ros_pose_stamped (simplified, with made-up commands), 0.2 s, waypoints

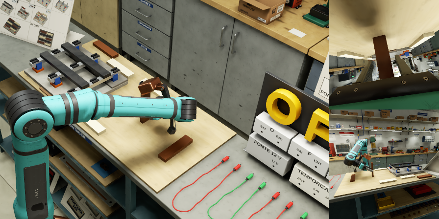R 600 66 950, -7 85 -53, -100 -8 0, 60. Camera -250 -962 2119, 51 55 -66, 77 -64 5
pose: {position: {x: 0.5999, y: 0.0662, z: 0.9497}, orientation: {x: -0.643, y: 0.593, z: 0.358, w: 0.328}}
gripper: {position: 0.0600}

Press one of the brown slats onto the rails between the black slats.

pose: {position: {x: 0.6004, y: 0.0678, z: 0.9496}, orientation: {x: -0.643, y: 0.591, z: 0.356, w: 0.331}}
gripper: {position: 0.0200}
